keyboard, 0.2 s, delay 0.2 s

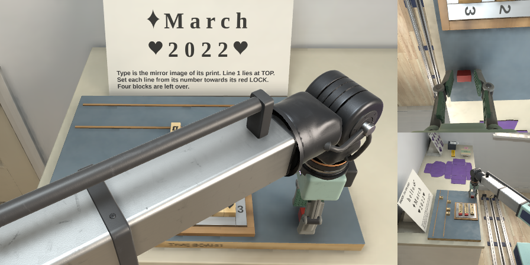R 166 533 335, 0 100 0, 2 0 100, 40. Camera 584, -1 72 70, 100 1 0

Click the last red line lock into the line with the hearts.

> x4
